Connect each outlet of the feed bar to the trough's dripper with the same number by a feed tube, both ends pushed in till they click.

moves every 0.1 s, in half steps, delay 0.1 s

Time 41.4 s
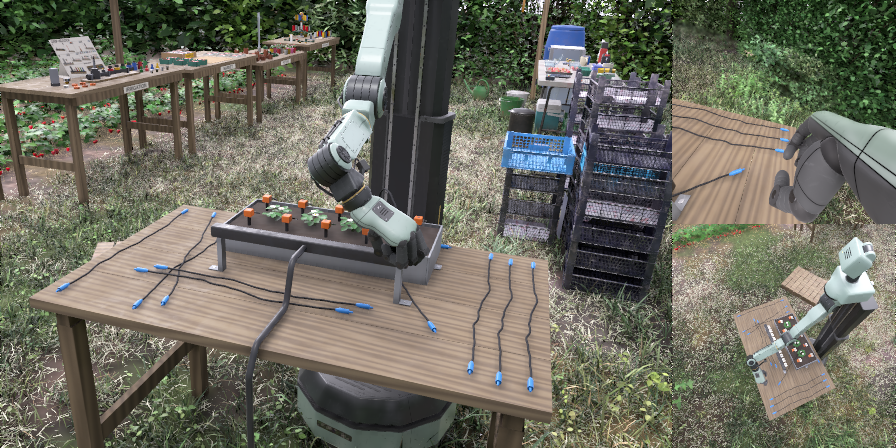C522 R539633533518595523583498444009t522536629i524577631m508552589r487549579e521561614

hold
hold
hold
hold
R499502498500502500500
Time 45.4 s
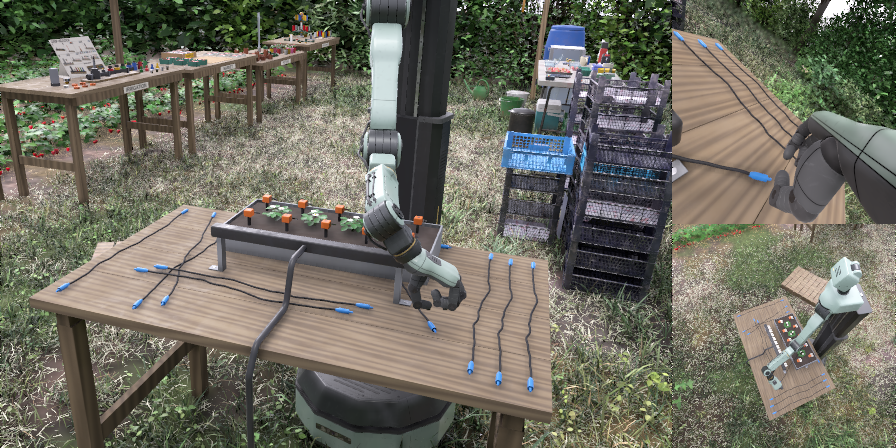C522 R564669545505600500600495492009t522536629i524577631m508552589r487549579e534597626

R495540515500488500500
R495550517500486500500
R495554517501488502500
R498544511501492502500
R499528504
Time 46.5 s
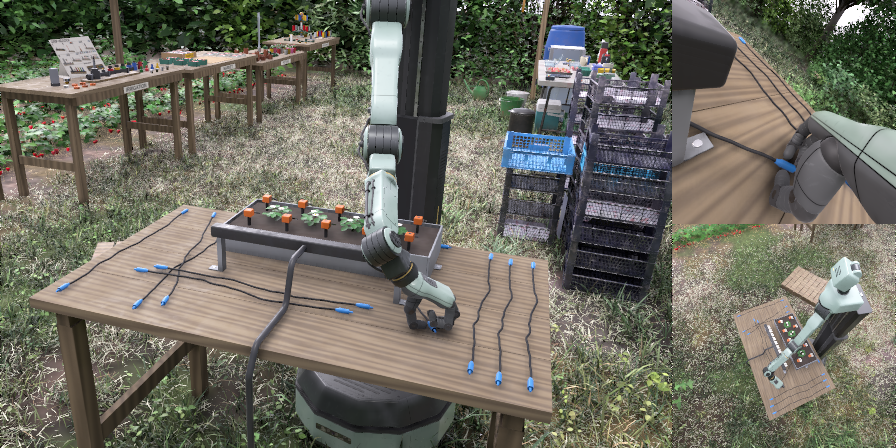C522 R563685549505600501600495503009t522536628i524577631m508552589r487549579e534593620

Rt500504500i500495500
Ri500495500
Ri501495500
Ri501495500
Rt500501500i501495500
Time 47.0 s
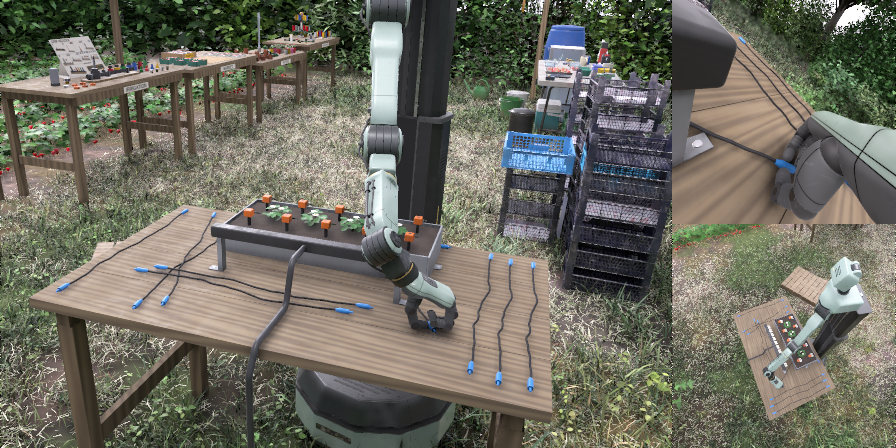C522 R563685549505600501600495503002t522540628i524570631m508552589r487549579e534593620

Rt500503500i500495500
Rt500500499i500499500
Rt500503498i500498498m500500498r500500498
Rt501506497i501495497m500500496r500500496
Ri501495497
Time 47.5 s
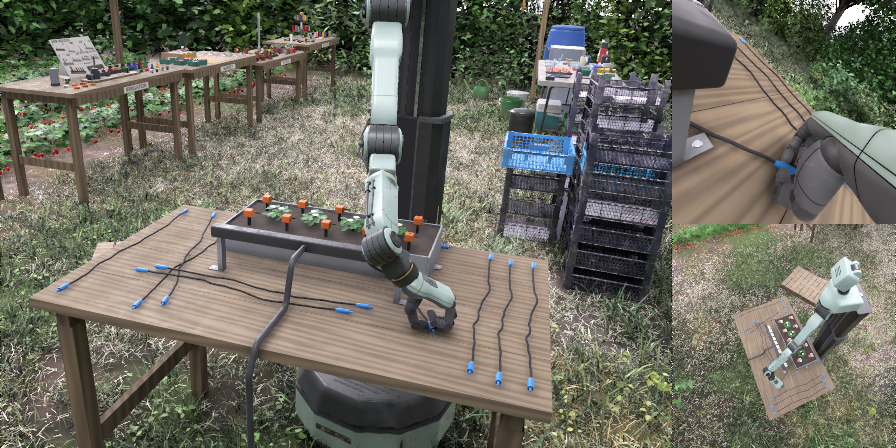C522 R563685549505600501600495503000t522541628i525567630m508552588r487549578e534593620

Rt501507498i501494497m500500496r500500497
Rm500500496r500500497
Rm500500496r500500497
R500502500m500500496r500501497
Rm500500496r500501497
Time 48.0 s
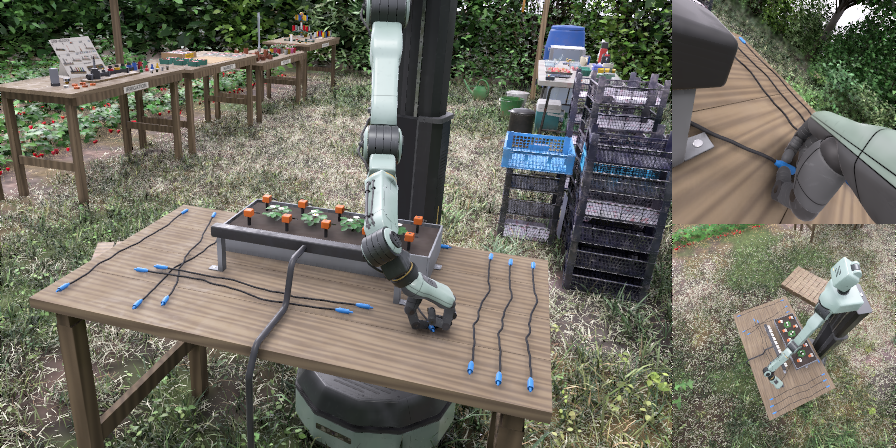C522 R563685549505600501600495503000t523542628i525567630m508552581r487549573e534593620

hold
R500498500t501512495i502488494m500501498r500501498
R500490500t502520490i504481489
R500482500t503522487i505479486m500501499r500501498
R500478500t503523487i505478485
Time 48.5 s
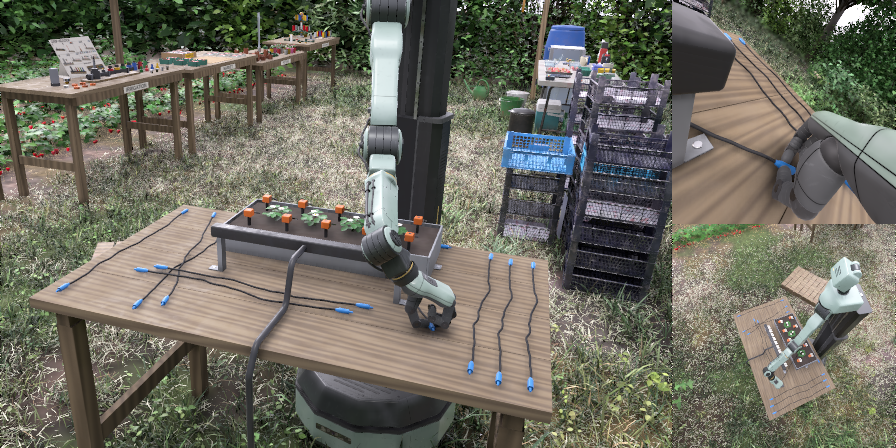C522 R563684549505600501600495503000t522543628i525566630m508553577r487550569e534593621

R503466503m500501499r500501499
R507448508
R511436513i505477484m500500499
R514428521
R516422526
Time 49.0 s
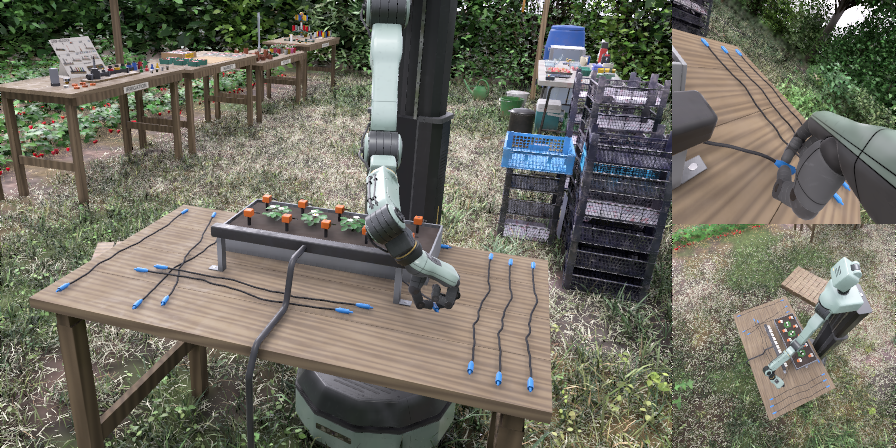C522 R564670551505600500600495503000t522544628i525566631m508554576r486552568e535598628

R518420532
R518420538
R516420545
R513422548
R504428554498502494500
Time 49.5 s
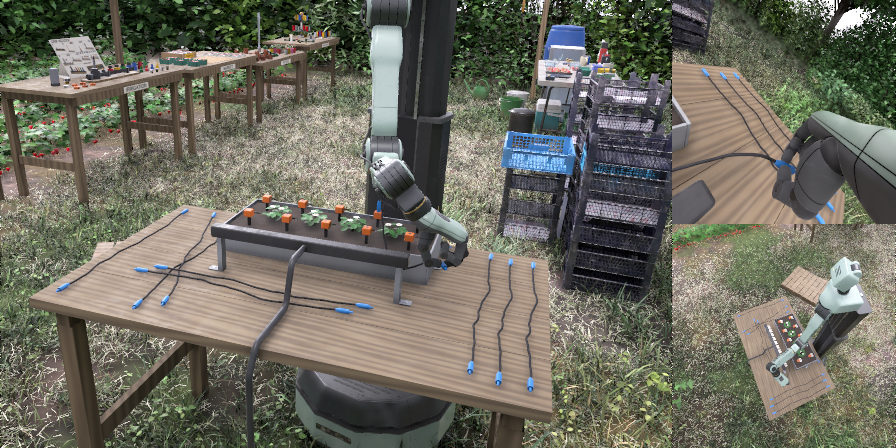C522 R568650560504600500600496503000t522543628i525566631m508554576r486552568e537605639

R495432559492506490500
R485436565489510487500
R480440569488512485500
R473446569488512485500
R468454564488510485500
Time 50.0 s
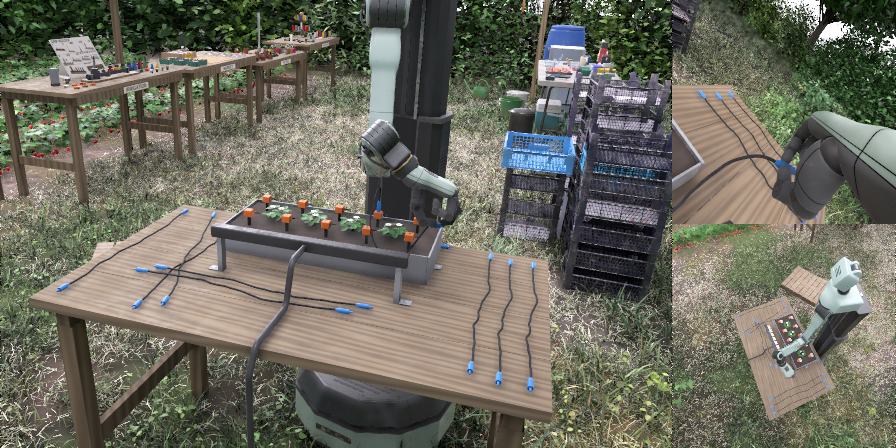C522 R566630578514598489599485496000t522543628i525566631m508554576r486552568e535611657

R455472558490512489500
R441490550491516493500
R431504544492518496500
R424516537493518498500
R445514526496512499500
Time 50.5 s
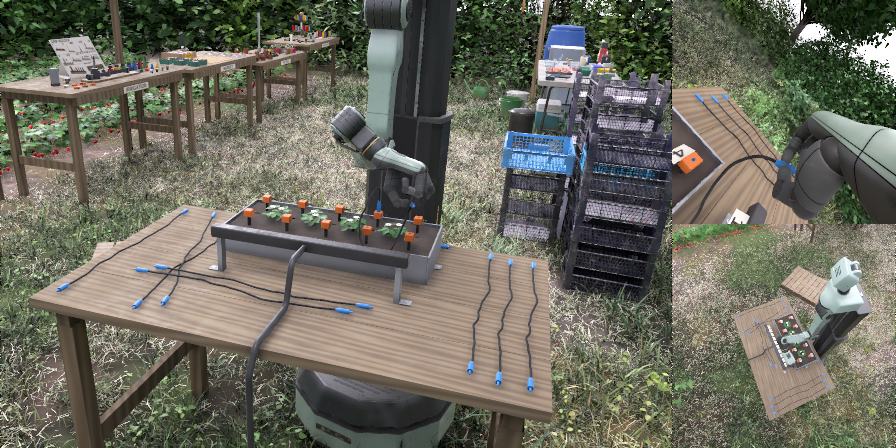C522 R551625593520595476596476484000t522543628i525566631m508554576r486552568e536614677

R478508510
R496502499
hold
hold
R497486484503508503500
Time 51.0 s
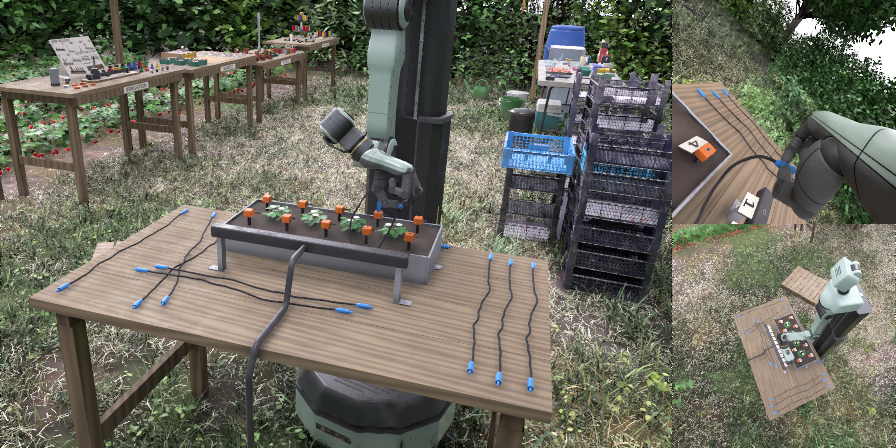C522 R546626595519595474595476481000t522543628i525566631m508554576r486552568e537614682

R494478466508514504500
R496502446510514505500
R496538434513512506500
R499566443515508507500
R502580459516506509500
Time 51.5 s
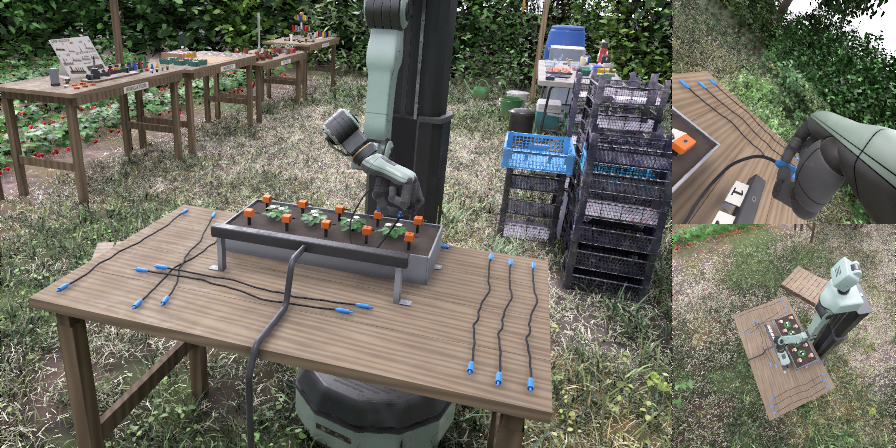C522 R544630582512598482593483468000t522543628i525566631m508554576r486552568e534613673

R504576469515506507500
R503564473515506505500
R500548475515504505500
R496534478512504504500
R497518486
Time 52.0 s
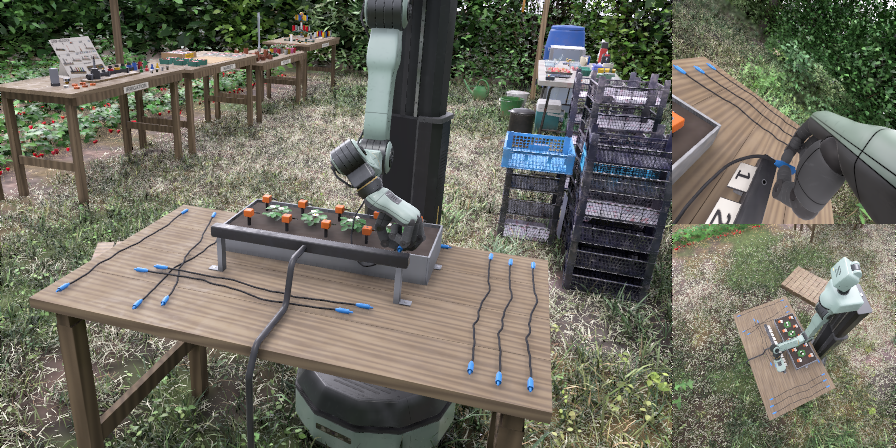C522 R544647574505600497592494462000t522543628i525566631m508554576r486552568e532612664

Rt504522488r500500499
R499498503500500500500
hold
R500500500
R499502498t504521489i505478485
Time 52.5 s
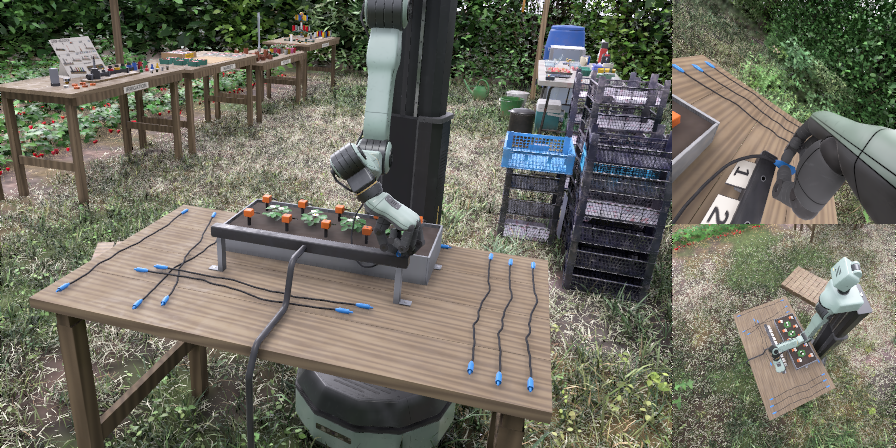C522 R544649574505600499592495462000t522543628i525566631m508554576r486552567e532612662

R496508495t503517492i504482488
R490514491498498501500t503513494i503485491
R493514492t502511495i503487492
R498510494t502510496i503488493
R499508498t501509496i502489493
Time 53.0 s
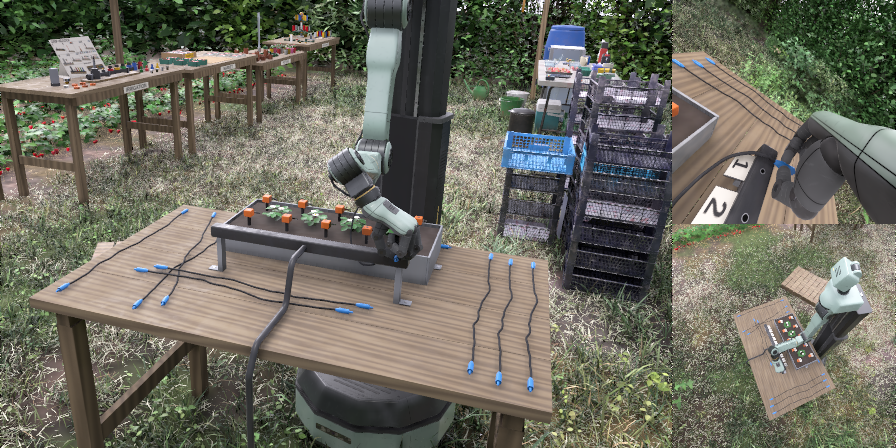C522 R543651572505600498593495462000t523543628i525566631m508554576r486552567e532612661

R500510500t501508497
R499512503i500490494
R501512502t502508497i502491495
R501514504
R502514506t502507498
